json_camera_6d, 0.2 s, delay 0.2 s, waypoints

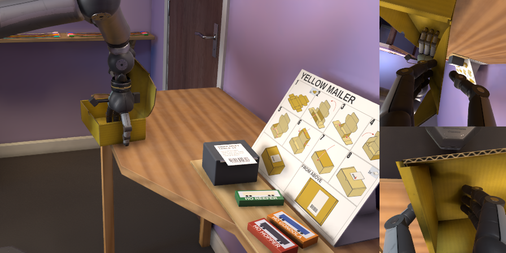R -212 24 1352, -6 91 41, -43 -39 81, 75, tips 0 -47 145, 23 46 146, 0 46 147, -23 45 147. L -207 -174 1466, 28 75 -59, 88 5 48, 32, tips 0 22 145, 23 -20 147, 0 -27 146, -23 -36 147. Base. Camera 1386, 5 -92 -38
{"right": {"position": [-0.212, 0.024, 1.352], "rotation": [-0.902, 0.128, -0.412, -0.427, -0.393, 0.814], "gripper": 0.075, "thumb": [0.000, -0.047, 0.145], "index": [0.023, 0.046, 0.146], "middle": [0.000, 0.046, 0.147], "ring": [-0.023, 0.045, 0.147]}, "left": {"position": [-0.207, -0.174, 1.466], "rotation": [-0.388, 0.654, 0.649, 0.877, 0.045, 0.478], "gripper": 0.032, "thumb": [0.000, 0.022, 0.145], "index": [0.023, -0.020, 0.147], "middle": [0.000, -0.027, 0.146], "ring": [-0.023, -0.036, 0.147]}, "base": [0.000, 0.000, 0.000]}

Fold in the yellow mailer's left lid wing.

{"right": {"position": [-0.212, 0.033, 1.353], "rotation": [-0.902, 0.122, -0.415, -0.429, -0.363, 0.827], "gripper": 0.078, "thumb": [0.000, -0.047, 0.145], "index": [0.023, 0.043, 0.147], "middle": [0.000, 0.049, 0.147], "ring": [-0.023, 0.046, 0.147]}, "left": {"position": [-0.205, -0.173, 1.466], "rotation": [-0.391, 0.653, 0.649, 0.875, 0.045, 0.482], "gripper": 0.028, "thumb": [0.000, 0.018, 0.145], "index": [0.023, -0.020, 0.146], "middle": [0.000, -0.028, 0.146], "ring": [-0.023, -0.035, 0.147]}, "base": [0.000, 0.000, 0.000]}
